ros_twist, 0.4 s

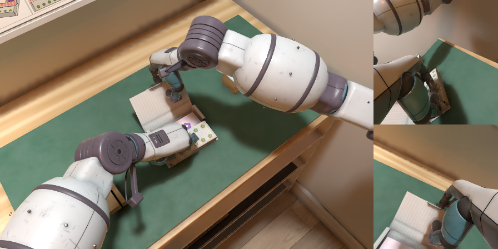R 782 -92 877, -7 14 -99, 99 -6 -8, 10, tips 25 38 130, 26 83 134, 9 54 88. L 636 -14 838, 19 -24 -95, 12 97 -22, 0, tips 25 -44 133, 27 -74 135, 9 -54 93. Base. Camera 301 190 1579, 44 -31 -84, -61 -79 -2

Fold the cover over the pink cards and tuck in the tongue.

right_twist: {linear: {x: -0.156, y: 0.008, z: 0.066}, angular: {x: 0.00, y: -0.17, z: 0.00}}
right_gripper: {position: 0.009}
right_thumb: {thumb_x: 0.000, thumb_y: 0.000, thumb_z: 0.000}
right_index: {index_x: 0.000, index_y: 0.000, index_z: 0.000}
right_middle: {middle_x: 0.000, middle_y: 0.000, middle_z: -0.013}
left_twist: {linear: {x: 0.000, y: 0.000, z: 0.000}, angular: {x: 0.00, y: 0.00, z: 0.00}}
left_gripper: {position: 0.010}
left_thumb: {thumb_x: 0.000, thumb_y: 0.000, thumb_z: 0.000}
left_index: {index_x: 0.000, index_y: 0.000, index_z: 0.000}
left_middle: {middle_x: 0.000, middle_y: 0.000, middle_z: 0.000}
cmd_vel: {linear: {x: 0.000, y: 0.000}, angular: {z: 0.000}}
